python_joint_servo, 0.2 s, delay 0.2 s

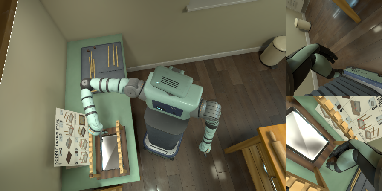R joints 28 87 -34 122 119 -114 145, 315 -365 1044, -33 42 -85, 28 -81 -51, 14, tips 14 25 104, 18 50 105, 4 52 105. L joints -12 16 -10 46 38 -68 148, 39 353 556, 5 -40 -92, 79 -55 28, 30, tips 13 -18 104, 17 -61 105, 3 -60 105. Torso joints 370. Base. Camera 457 67 2300, -36 -21 -91, -37 93 -6
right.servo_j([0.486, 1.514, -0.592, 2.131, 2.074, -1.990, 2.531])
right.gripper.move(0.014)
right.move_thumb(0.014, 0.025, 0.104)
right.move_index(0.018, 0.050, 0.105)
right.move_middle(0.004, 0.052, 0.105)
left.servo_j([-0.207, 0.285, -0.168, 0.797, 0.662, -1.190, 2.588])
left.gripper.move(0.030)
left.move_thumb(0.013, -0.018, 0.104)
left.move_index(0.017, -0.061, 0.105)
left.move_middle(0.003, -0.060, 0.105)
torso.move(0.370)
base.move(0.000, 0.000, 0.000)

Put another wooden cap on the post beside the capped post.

right.servo_j([0.787, 1.212, -0.727, 2.102, 1.941, -2.173, 2.519])
right.gripper.move(0.000)
right.move_thumb(0.014, 0.033, 0.102)
right.move_index(0.017, 0.045, 0.104)
right.move_middle(0.004, 0.048, 0.104)
left.servo_j([-0.207, 0.285, -0.167, 0.796, 0.663, -1.189, 2.587])
